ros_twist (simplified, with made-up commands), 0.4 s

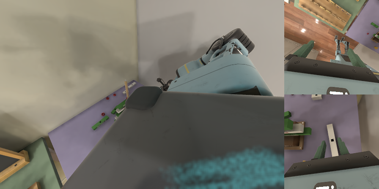R 280 -597 68, 62 -4 -79, -7 -100 0, 38. L 371 344 609, 0 0 -100, 0 -100 0, 110. Base. Head -63 45. Camera 116 -72 622, 32 -63 -71, -89 -46 0

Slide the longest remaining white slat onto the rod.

right_twist: {linear: {x: 0.000, y: 0.000, z: -0.041}, angular: {x: 0.00, y: 0.00, z: 0.00}}
right_gripper: {position: 0.038}
left_twist: {linear: {x: 0.000, y: 0.000, z: 0.000}, angular: {x: 0.00, y: 0.00, z: 0.00}}
left_gripper: {position: 0.110}
cmd_vel: {linear: {x: 0.000, y: 0.000}, angular: {z: 0.000}}
head: {pan: 0.00, tilt: 0.00}
